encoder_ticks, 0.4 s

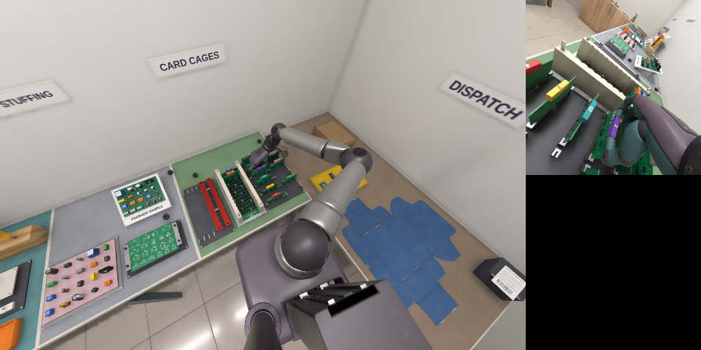R joints 59 93 77 84 -53 69 -85, 518 -35 66, 0 2 -100, -15 99 2, 23, tips 16 20 106, 17 73 108, 6 44 74, -10 40 66, -22 39 59. Torso joints 810. Base. Camera 8 128 827, 52 -19 -84, -34 -94 0
2716,3110,2928,3005,1445,2833,1086,23,16,20,106,17,73,108,6,44,74,-10,40,66,-22,39,59,810,0,0,2048

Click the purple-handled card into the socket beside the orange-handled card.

2718,3095,2937,3012,1455,2840,1095,7,16,26,105,17,66,106,6,44,70,-10,40,62,-21,39,56,810,0,0,2048
